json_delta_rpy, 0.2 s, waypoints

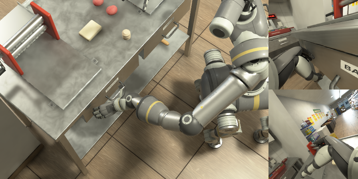R 612 -89 487, 64 74 -21, 77 -63 12, 81, tips 13 -10 103, 18 89 104, 3 90 105, -11 90 102, -24 88 86. L 810 155 49, 38 -37 -85, -88 -42 -22, 51, tips 12 -7 105, 16 -69 105, 3 -72 105, -11 -72 102, -23 -74 92. Camera 656 847 1704, -1 -42 -91, -99 10 -4

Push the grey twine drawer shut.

{"right": {"position": {"x": 0.8, "y": -0.7, "z": -0.3}}, "left": {"position": {"x": -5.3, "y": 2.7, "z": 0.0}, "rotation": {"roll": -0.1, "pitch": 0.1, "yaw": -0.7}, "grip": 0.75, "thumb": {"thumb_x": 0.0, "thumb_y": 4.0, "thumb_z": 0.0}, "index": {"index_x": 5.0, "index_y": -12.0, "index_z": 0.0}, "middle": {"middle_x": 0.0, "middle_y": -4.0, "middle_z": 0.0}, "ring": {"ring_x": 0.0, "ring_y": -4.0, "ring_z": 0.0}, "little": {"little_x": 0.0, "little_y": -4.0, "little_z": -1.0}}}
